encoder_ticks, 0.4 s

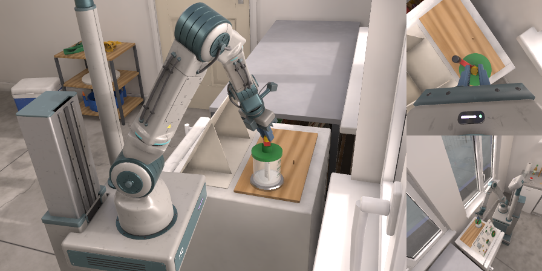R joints -3 27 60 129 110 -25 64, 336 380 192, 26 35 -90, 81 -59 0, 18. Torso joints 549. Base. Camera 477 -793 885, -25 83 -50, 97 24 -8
2014,2353,2730,3515,3295,1768,2773,18,549,0,0,2048

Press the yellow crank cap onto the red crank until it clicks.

2016,2353,2733,3514,3298,1766,2771,46,549,0,0,2048
